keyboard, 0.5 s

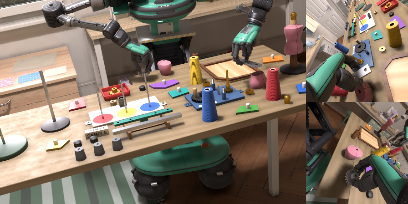R -132 614 1684, 0 100 0, 100 0 2, 14, tips 15 32 124, 24 61 125, 6 61 125, -10 41 57, -21 41 51. L 265 563 1481, 0 100 0, 80 0 59, 20, tips 15 -28 124, 23 -63 125, 7 -64 125, -10 -43 56, -22 -41 51. Camera 671, -6 42 91, 99 14 0

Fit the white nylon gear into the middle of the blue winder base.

R> d12 r21 s14 e2 x14 thumb -1 -1 0 index 1 1 1 middle -1 1 1 ring -1 1 1 little 0 1 0 L> x15
